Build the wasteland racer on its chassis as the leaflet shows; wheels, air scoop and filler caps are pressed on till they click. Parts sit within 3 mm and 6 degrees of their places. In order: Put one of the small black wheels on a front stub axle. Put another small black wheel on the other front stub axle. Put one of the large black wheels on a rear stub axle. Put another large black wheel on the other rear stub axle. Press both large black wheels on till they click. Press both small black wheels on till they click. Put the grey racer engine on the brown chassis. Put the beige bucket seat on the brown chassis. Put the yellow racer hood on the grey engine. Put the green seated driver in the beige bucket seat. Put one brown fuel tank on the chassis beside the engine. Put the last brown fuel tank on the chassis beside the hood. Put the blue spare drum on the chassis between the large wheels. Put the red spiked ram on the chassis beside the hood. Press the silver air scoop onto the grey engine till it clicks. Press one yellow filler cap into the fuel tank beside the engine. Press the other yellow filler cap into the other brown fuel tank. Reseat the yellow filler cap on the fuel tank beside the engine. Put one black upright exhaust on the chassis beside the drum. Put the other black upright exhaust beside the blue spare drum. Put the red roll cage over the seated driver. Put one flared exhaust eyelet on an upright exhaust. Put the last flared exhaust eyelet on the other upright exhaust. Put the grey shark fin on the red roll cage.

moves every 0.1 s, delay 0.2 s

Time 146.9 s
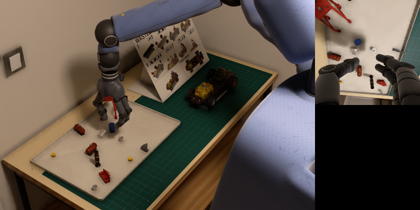C536 R450760584498600496585499448044t500466676i515532678m485533678e556634591

R466513471
R478514480502499500500
R489513489
R496508495
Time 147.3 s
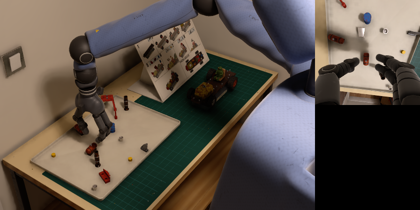C536 R434766571500600500586500449044t500466676i515532678m485533678e536637581

R499503498
hold
hold
hold
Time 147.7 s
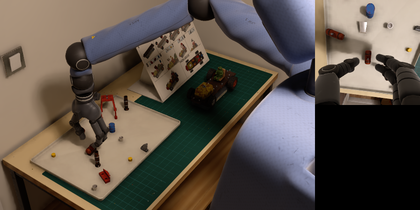C536 R432770570500600501587500450044t500466676i515532678m485533678e532640579

R500503498t500505500i500495500m500496500
R500507498499500501500
R500510498m500496500
R500511499t500504500i500496500m500496500
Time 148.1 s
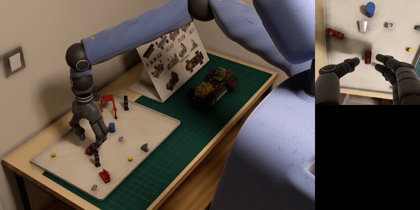C536 R432771570500600500587500450040t500468676i515531678m485531678e532641579

R500512499t500501500i500499500m500500501
R500512499t500506498i500495499m500496499
R500510499t500501500i500499500m500497500
R500508498t500505499i500496499m500495499
